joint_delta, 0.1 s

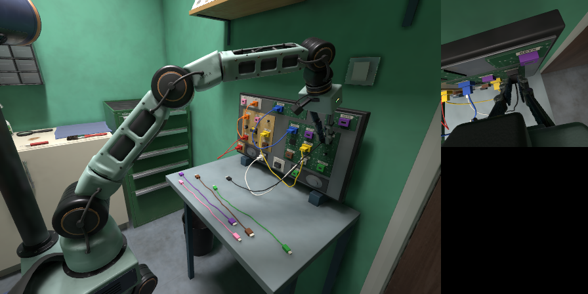R joints 19 35 -23 48 29 71 -31, 674 -300 282, 52 -5 -85, -12 -99 -1, 17. Torso joints 147. Base. Camera -14 -516 488, 65 67 -37, 72 -69 2

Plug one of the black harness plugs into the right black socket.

R499497500505499499499483 B500500500
